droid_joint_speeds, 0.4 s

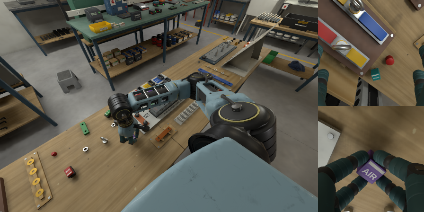R joints 56 47 -74 123 -114 94 131, 366 -134 924, 0 0 -100, -51 86 0, 5, tips 18 -10 131, 19 11 132, -19 14 131, -19 -13 131. L joints 132 99 -116 126 -86 106 -19, 336 398 1083, 0 0 -100, 68 -73 0, 112, tips 19 66 131, 19 -66 131, -19 -66 131, -19 66 131. Torso joints 752. Base. Head -45 51. Camera 107 -53 1447, 45 -45 -78, -70 -71 0

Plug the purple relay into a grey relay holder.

[0.13, 0.00, 0.13, 0.08, 0.20, 0.17, 0.04, 1.00, 0.000, 0.037, -0.019, 0.000, -0.058, -0.033, 0.000, -0.052, -0.029, 0.000, 0.051, -0.030, 0.00, 0.00, 0.00, 0.00, 0.00, 0.00, 0.00, 0.00, 0.000, 0.000, 0.000, 0.000, 0.000, 0.000, 0.000, 0.000, 0.000, 0.000, 0.000, 0.000, 0.000, 0.000, 0.000, 0.000, 0.00, 0.00]
